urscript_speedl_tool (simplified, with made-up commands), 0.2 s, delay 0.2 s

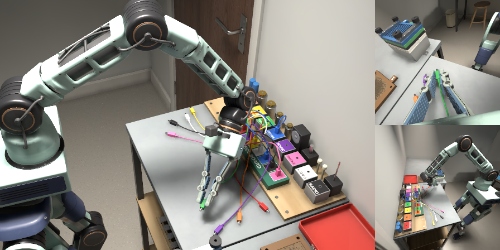R 47 936 750, -33 65 -68, -89 2 46, 11. Base. Camera 1009, 0 67 74, 100 0 0

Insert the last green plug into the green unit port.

speedl(in_tool([0.004, 0.035, -0.219, -0.06, -0.60, 0.33]), a=5)
rq_move(255)
set_base([0.000, 0.000, 0.00])
